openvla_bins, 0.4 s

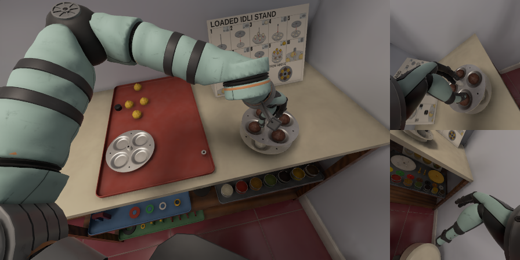R 487 276 289, -1 64 77, 38 -71 59, 81, tips 13 -10 103, 18 89 104, 3 90 105. L 197 -27 436, 14 59 80, -82 52 -24, 31, tips 13 -18 104, 20 -62 105, 5 -62 105. Base. Head 22 41. Camera 507, -8 -61 -79

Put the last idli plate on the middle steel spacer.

128 128 128 128 128 128 255 128 128 128 128 128 128 128 128 128 82 128 131 122 80 68 90 128 129 128 128 130 128 128 129 128 128 128 128 128 128
